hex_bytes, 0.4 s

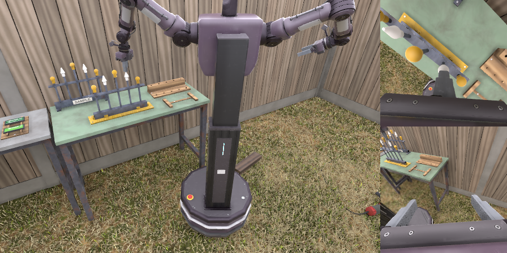R 672 431 1442, -74 49 46, 53 0 85, 110. L -409 539 1441, -12 99 6, 44 0 90, 0. Base. Camera 1615, 0 56 83, 100 0 0

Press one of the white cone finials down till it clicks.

7F07F97E98008008000007D37DB8B17FF8077F9FF0800800800
